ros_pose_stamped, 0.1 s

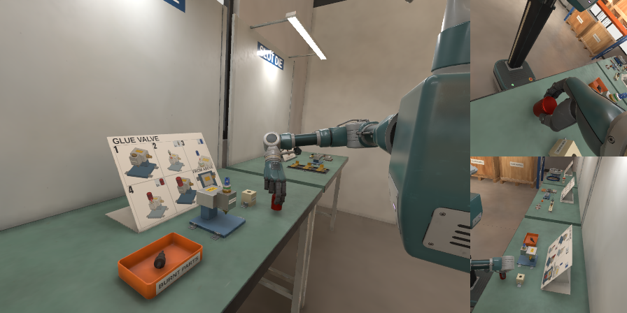R 404 -304 53, 0 1 -100, -54 84 0, 31, tips 15 25 124, 24 71 125, 6 71 125, -10 41 58, -21 40 53. Base. Camera 157 412 339, 51 -84 -18, -85 -53 5
pose: {position: {x: 0.4041, y: -0.3041, z: 0.0528}, orientation: {x: -0.283, y: 0.959, z: 0.002, w: 0.002}}
gripper: {position: 0.0313}
thumb: {thumb_x: 0.0153, thumb_y: 0.0247, thumb_z: 0.1241}
index: {index_x: 0.0238, index_y: 0.0712, index_z: 0.1254}
middle: {middle_x: 0.0064, middle_y: 0.0707, middle_z: 0.1249}
ring: {ring_x: -0.0095, ring_y: 0.0410, ring_z: 0.0577}
little: {little_x: -0.0214, little_y: 0.0402, little_z: 0.0526}
base: {forward: 0.0000, left: 0.0000, turn_left: 0.000}

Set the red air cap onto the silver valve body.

pose: {position: {x: 0.4040, y: -0.3032, z: 0.0980}, orientation: {x: -0.344, y: 0.939, z: 0.003, w: 0.001}}
gripper: {position: 0.0167}
thumb: {thumb_x: 0.0189, thumb_y: 0.0583, thumb_z: 0.1106}
index: {index_x: 0.0212, index_y: 0.0511, index_z: 0.1198}
middle: {middle_x: 0.0057, middle_y: 0.0539, middle_z: 0.1186}
ring: {ring_x: -0.0105, ring_y: 0.0419, ring_z: 0.0561}
little: {little_x: -0.0213, little_y: 0.0411, little_z: 0.0509}
